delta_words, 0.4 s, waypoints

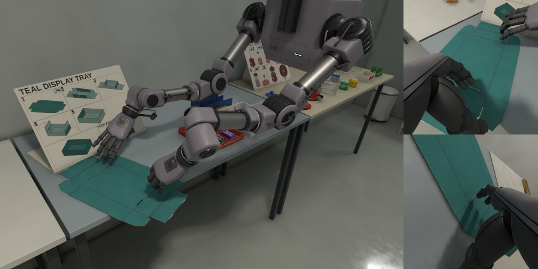R -288 594 915, -37 92 14, -22 6 -97, 96, tips 15 -38 107, 29 132 105, 5 133 105, -19 133 102, -45 125 82. L -69 548 712, 5 84 54, 95 -21 25, 65, tips 15 -7 124, 24 -87 125, 5 -87 125, -14 -87 121, -37 -88 110. Base. Camera 1378, 3 49 87, 100 -6 0

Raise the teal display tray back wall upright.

R right 0t499499499i499500501r500500501l500500500 L left 25 down 16 away 36 tipnear 13 cw 21 tipleft 8 open 1t500499500i500500500m500500500r500501500l500499500 B500500500
